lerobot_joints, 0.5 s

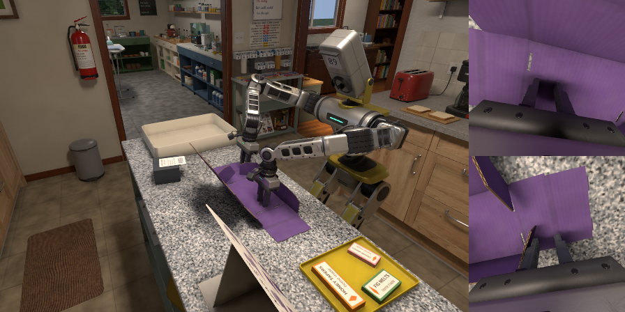R joints 114 37 -121 103 -85 66 63, 477 -161 883, 19 0 -98, -1 -100 0, 30. L joints 105 17 -118 78 -76 67 55, 531 82 856, 11 0 -99, -1 -100 0, 30. Torso joints 333. Base. Camera 1037 826 1529, -41 -78 -47, -89 46 -1
{"right_j1.pos": 113.9, "right_j2.pos": 36.5, "right_j3.pos": -120.8, "right_j4.pos": 103.5, "right_j5.pos": -84.6, "right_j6.pos": 65.5, "right_j7.pos": 63.5, "right_grip.pos": 27, "left_j1.pos": 104.8, "left_j2.pos": 17.1, "left_j3.pos": -118.2, "left_j4.pos": 77.9, "left_j5.pos": -75.6, "left_j6.pos": 66.9, "left_j7.pos": 55.2, "left_grip.pos": 28, "t1.pos": 332.7, "forward.pos": 0.0, "left.pos": 0.0, "turn_left.pos": 0.0}

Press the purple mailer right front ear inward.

{"right_j1.pos": 110.1, "right_j2.pos": 22.8, "right_j3.pos": -118.2, "right_j4.pos": 94.6, "right_j5.pos": -78.2, "right_j6.pos": 66.9, "right_j7.pos": 66.7, "right_grip.pos": 28, "left_j1.pos": 104.0, "left_j2.pos": 16.9, "left_j3.pos": -118.5, "left_j4.pos": 77.7, "left_j5.pos": -75.9, "left_j6.pos": 66.5, "left_j7.pos": 55.2, "left_grip.pos": 28, "t1.pos": 331.8, "forward.pos": 0.1, "left.pos": 0.0, "turn_left.pos": 0.0}
